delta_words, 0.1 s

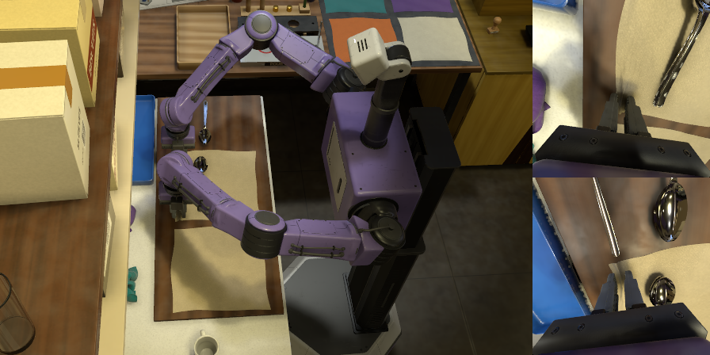R -170 1527 1169, -1 100 0, 100 1 6, 16. L -158 1527 976, -1 100 0, 100 1 7, 16. Base. Camera 1540, 5 81 59, 100 -6 0

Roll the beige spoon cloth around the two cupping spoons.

R right 3 down 3 away 1 tipright 1 close 2 L right 3 down 2 tipaway 0 close 2 B500500500
